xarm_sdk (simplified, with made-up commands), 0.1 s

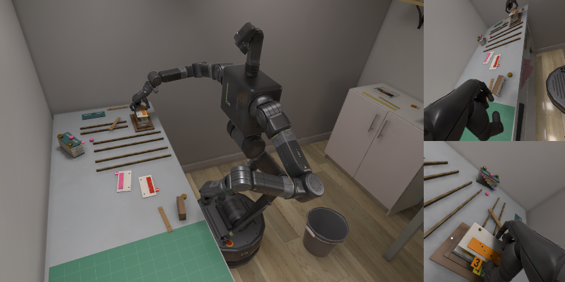R 442 -483 903, 1 0 -100, 100 -1 1, 34, tips 15 13 112, 16 80 113, 6 44 67, -9 41 60, -21 40 54. L 328 380 966, 0 0 -100, -64 76 1, 13, tips 17 -27 106, 17 -67 108, 6 -43 74, -10 -40 66, -21 -39 60. Base. Camera 653 1018 1811, -34 -72 -61, -92 39 6
right.set_servo_cartesian([442.4, -482.9, 903.3, 179.6, -0.2, 89.3])
right.set_gripper_position(298)
right.move_thumb(14.7, 13.2, 111.9)
right.move_index(15.6, 79.9, 112.5)
right.move_middle(6.1, 43.7, 67.1)
right.move_ring(-9.5, 41.1, 60.1)
right.move_little(-21.3, 40.4, 54.4)
left.set_servo_cartesian([328.3, 379.7, 966.1, 179.7, -0.1, -139.9])
left.set_gripper_position(111)
left.move_thumb(17.2, -27.5, 105.9)
left.move_index(17.2, -67.0, 107.7)
left.move_middle(5.9, -43.0, 73.6)
left.move_ring(-9.5, -40.1, 65.9)
left.move_little(-21.2, -38.8, 59.8)
base.move(0.0, 0.0, 0.0)

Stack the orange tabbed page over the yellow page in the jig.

right.set_servo_cartesian([441.8, -483.4, 896.7, 179.8, 1.1, 88.9])
right.set_gripper_position(269)
right.move_thumb(15.2, 15.5, 111.4)
right.move_index(15.7, 78.0, 112.1)
right.move_middle(6.0, 43.7, 67.8)
right.move_ring(-9.5, 41.3, 60.0)
right.move_little(-21.2, 40.4, 55.1)
left.set_servo_cartesian([328.1, 379.7, 966.2, 179.7, -0.2, -139.9])
left.set_gripper_position(115)
left.move_thumb(16.7, -26.8, 106.4)
left.move_index(17.1, -66.8, 107.6)
left.move_middle(5.9, -43.1, 73.3)
left.move_ring(-9.6, -40.5, 65.7)
left.move_little(-21.2, -39.0, 59.2)
